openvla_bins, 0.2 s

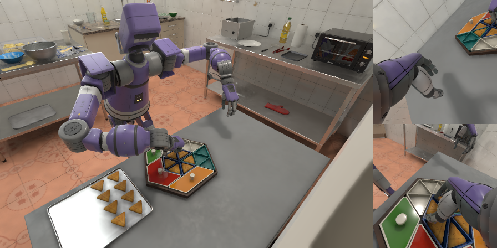R -69 131 933, -18 66 73, 73 -41 55, 34, tips 15 13 124, 15 80 125, 6 44 67, -10 41 60. L 215 -73 1059, -2 79 62, -35 -58 73, 50, tips 15 -15 125, 24 -79 126, 7 -79 125, -10 -40 66. Base. Camera 1602, 2 -79 -62

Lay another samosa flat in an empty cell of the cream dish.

128 128 128 128 128 128 101 128 128 128 128 128 128 128 129 131 128 128 130 128 128 128 128 128 128 131 128 128 128 128 128 128 128 128 128 128 128 128 128 128 128
